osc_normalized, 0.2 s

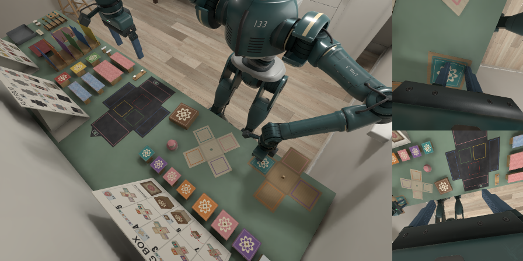R 499 -224 1219, 0 0 -100, 0 -100 0, 110. L 366 312 835, -6 1 -100, -100 1 6, 35. Base. Camera 753 365 1643, -32 -38 -87, -67 74 -8

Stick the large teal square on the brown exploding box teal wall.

[0.000, 0.000, 0.000, 0.000, 0.000, 0.000, -1.00, 0.026, 0.022, 0.033, 0.001, -0.028, -0.001, 0.36, 0.000, 0.000, 0.000]
